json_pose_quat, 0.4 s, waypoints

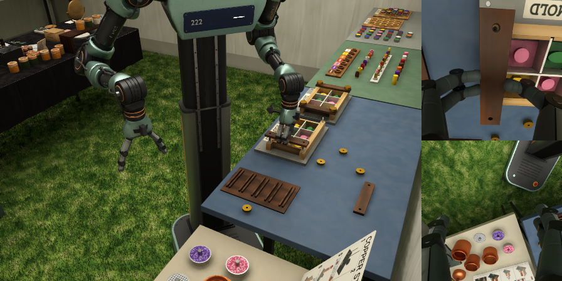R 269 -310 192, 0 0 -100, -38 92 0, 126, tips 0 -75 146, 12 74 147, -12 74 147. L 174 241 77, 0 -1 -100, -68 74 -1, 28, tips 0 24 129, 12 -21 130, -12 -21 130. Base. Camera 1266 -356 881, -81 22 -55, 28 96 -4
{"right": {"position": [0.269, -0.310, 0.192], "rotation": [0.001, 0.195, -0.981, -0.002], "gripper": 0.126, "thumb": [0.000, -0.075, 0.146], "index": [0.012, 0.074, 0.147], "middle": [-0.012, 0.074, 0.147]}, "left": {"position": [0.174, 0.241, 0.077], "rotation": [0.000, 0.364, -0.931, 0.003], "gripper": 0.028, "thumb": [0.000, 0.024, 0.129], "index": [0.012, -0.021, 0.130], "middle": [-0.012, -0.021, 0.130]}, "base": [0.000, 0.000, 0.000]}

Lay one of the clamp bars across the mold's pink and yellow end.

{"left": {"position": [0.175, 0.240, 0.068], "rotation": [0.005, 0.360, -0.933, -0.005], "gripper": 0.013, "thumb": [0.000, 0.010, 0.122], "index": [0.012, -0.009, 0.125], "middle": [-0.012, -0.009, 0.125]}}
